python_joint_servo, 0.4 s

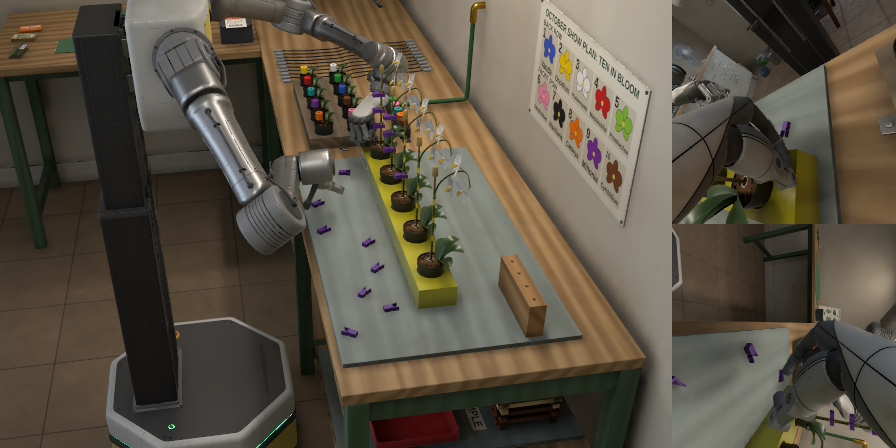R joints 24 62 -74 138 32 -25 -52, 393 -80 83, 60 39 -70, -53 85 2, 13, tips 16 30 122, 18 71 123, 7 47 80, -11 44 72. L joints 52 48 -62 100 105 -78 -101, 527 148 64, 11 -17 -98, 87 50 1, 0, tips 19 -46 120, 20 -55 121, 7 -49 67, -11 -47 60. Torso joints 812. Base. Camera 133 -1901 1163, 12 83 -54, 99 -16 -2
right.servo_j([0.427, 1.082, -1.293, 2.409, 0.555, -0.431, -0.902])
right.gripper.move(0.013)
right.move_thumb(0.016, 0.030, 0.122)
right.move_index(0.018, 0.071, 0.123)
right.move_middle(0.007, 0.047, 0.080)
right.move_ring(-0.011, 0.044, 0.072)
left.servo_j([0.899, 0.834, -1.079, 1.742, 1.839, -1.362, -1.765])
left.gripper.move(0.000)
left.move_thumb(0.019, -0.046, 0.120)
left.move_index(0.020, -0.055, 0.121)
left.move_middle(0.007, -0.049, 0.067)
left.move_ring(-0.011, -0.047, 0.060)
torso.move(0.812)
base.move(0.000, 0.000, 0.000)

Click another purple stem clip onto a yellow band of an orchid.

right.servo_j([0.347, 0.963, -1.333, 2.359, 0.443, -0.496, -0.924])
right.move_thumb(0.016, 0.029, 0.122)
left.servo_j([0.890, 0.825, -1.085, 1.722, 1.832, -1.357, -1.782])
left.move_thumb(0.022, -0.073, 0.107)
left.move_index(0.025, -0.032, 0.106)
left.move_middle(0.007, -0.048, 0.068)
